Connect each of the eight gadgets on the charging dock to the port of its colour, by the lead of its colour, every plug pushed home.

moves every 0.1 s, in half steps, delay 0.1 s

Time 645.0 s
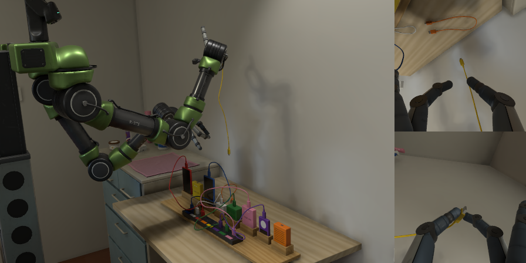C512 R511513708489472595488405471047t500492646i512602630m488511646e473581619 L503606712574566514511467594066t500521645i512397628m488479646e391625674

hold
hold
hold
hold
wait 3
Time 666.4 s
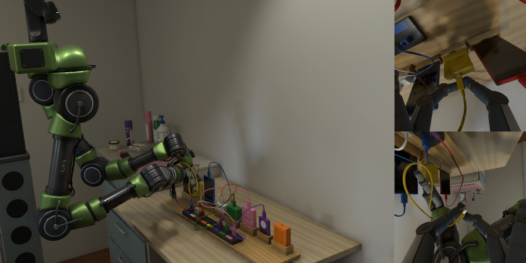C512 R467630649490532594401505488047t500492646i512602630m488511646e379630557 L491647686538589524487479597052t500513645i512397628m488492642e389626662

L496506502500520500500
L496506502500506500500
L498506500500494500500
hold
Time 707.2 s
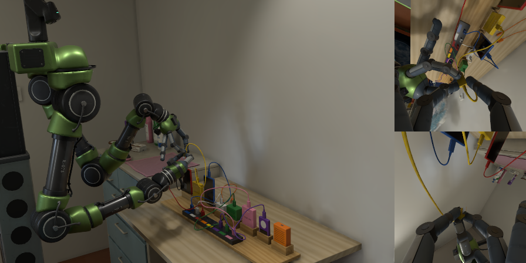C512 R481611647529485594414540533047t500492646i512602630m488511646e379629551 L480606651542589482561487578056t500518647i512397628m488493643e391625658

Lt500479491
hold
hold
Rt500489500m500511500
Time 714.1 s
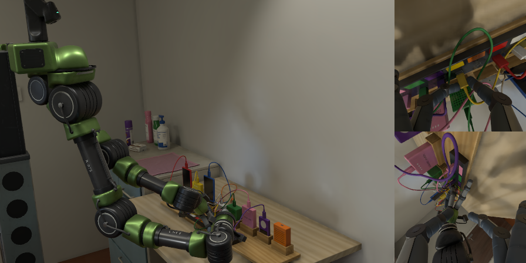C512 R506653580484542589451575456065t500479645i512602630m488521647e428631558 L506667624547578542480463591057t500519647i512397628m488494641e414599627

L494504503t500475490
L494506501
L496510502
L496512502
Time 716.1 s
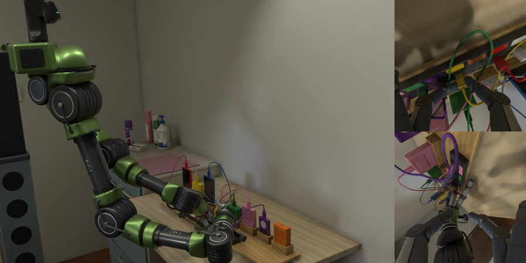C512 R506653580484542589451575456065t500479645i512602630m488521647e428631558 L505668625547578542480463591055t500516646i512397628m488491642e414599627

L494506501t500496499
L494510503t500493499
L493512505t500487496
L493512507t500481493
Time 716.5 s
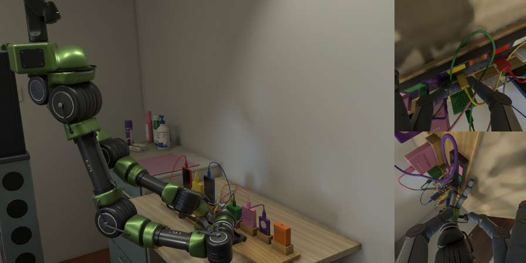C512 R506653580484542589451575456065t500479645i512602630m488521647e428631558 L505669624547578542480463591058t500521648i512397628m488495641e415598627

L493514505t500476490
hold
L493514507
Lt500491498
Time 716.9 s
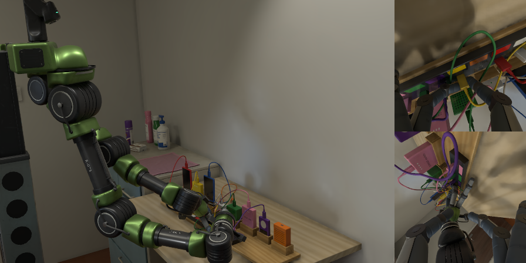C512 R506653580484542589451575456065t500479645i512602630m488521647e428631558 L505669624547577542480463591057t500519647i512397628m488494641e416596626

Lt500487496
L493506505t500482494
L493496507t500477491
Lt500472488
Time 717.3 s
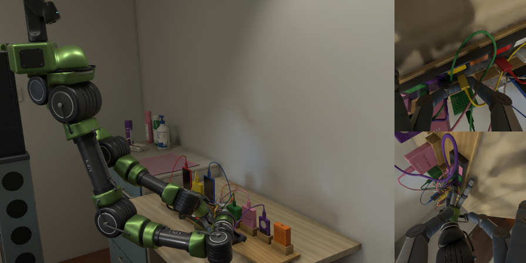C512 R506653580484542589451575456065t500479645i512602630m488521647e428631558 L505669624547578542480463591057t500519647i512397628m488494641e415597627

L493496505t500470486
hold
hold
hold
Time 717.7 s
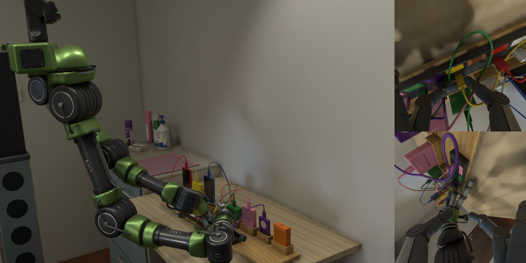C512 R506653581484542589451575456065t500479645i512602630m488521647e428631558 L505668625547578542480463591054t500515646i512397628m488491642e414599628

L496502502t500510500m500502499
Lt500517499m500497500
Lt500517498m500495500
Lt500515498m500493501
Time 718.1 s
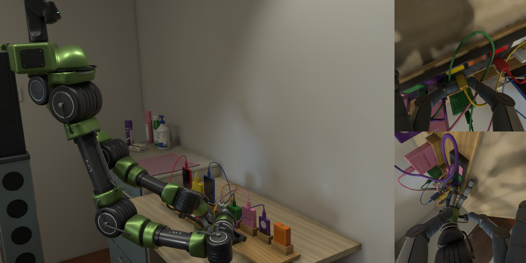C512 R506653580484542589451575456065t500479645i512602630m488521647e428631558 L505669625547578542480463591065t500525645i512397628m488490642e414599627

Lt500500501m500498502
Lt500492501m500502503
Lt500490501m500504503
hold
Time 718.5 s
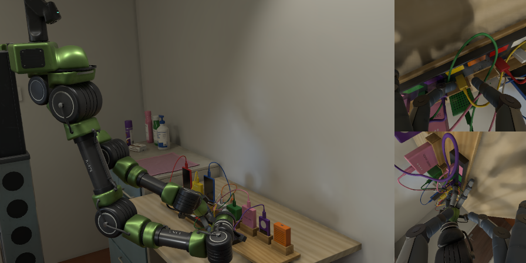C512 R506653580484542589451575456065t500479645i512602630m488521647e428631558 L505669625547578542480463591067t500526645i512397628m488488645e414599627

Lt500497500
Lt500498500m500501501
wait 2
L490494495
L483488490
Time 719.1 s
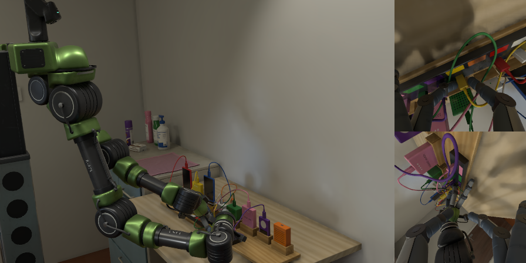C512 R506653580484542589451575456065t500479645i512602630m488521647e428631558 L505669625547578542480463591062t500522645i512397628m488490646e414599627

L473480485
L465472484
L459458484500502500500
L455444485502502500500
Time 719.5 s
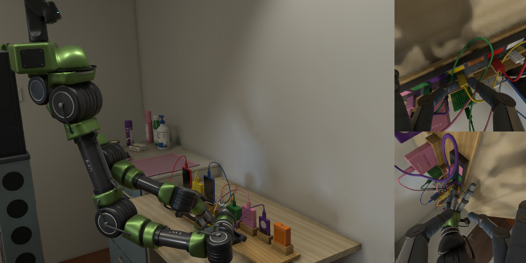C512 R506653580484542589451575456065t500479645i512602630m488521647e428631558 L501665622547578541480463591062t500522645i512397628m488490646e407606629

L449420483504506500500
L444398476508512501500
L442376476512518499500
L447360483521522496500
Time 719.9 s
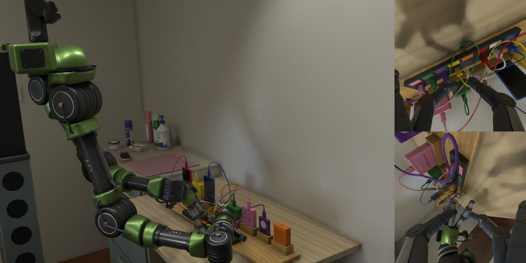C512 R506653580484542589451575456065t500479645i512602630m488521647e428631558 L493651618548578541485461591062t500522645i512397628m488490646e397615631

L466348499529526493500
L489342513539528488500
L517344530548526485500
L540352540554524481500
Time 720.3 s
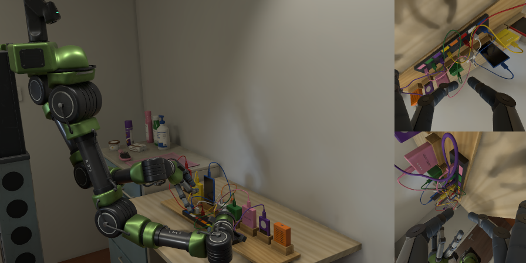C512 R506653580484542589451575456065t500479645i512602630m488521647e428631558 L488626618558568545497447585062t500522645i512397628m488490646e391618632

L563360549558524482500
L581368552560524480500
L597380554562524482500
L609392553564526484500
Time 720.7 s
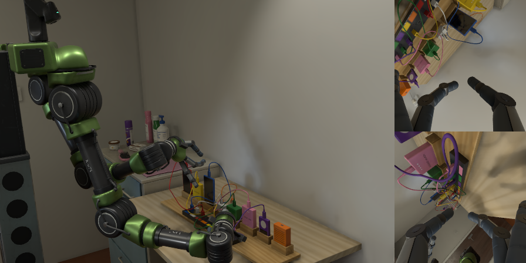C512 R506653580484542589451575456065t500479645i512602630m488521647e428631558 L499602627571545554501422563062t500522645i512397628m488490646e395618634

L621410554563530490500
L631428555561534496500
L641452558556538502500
L644474563551542509500
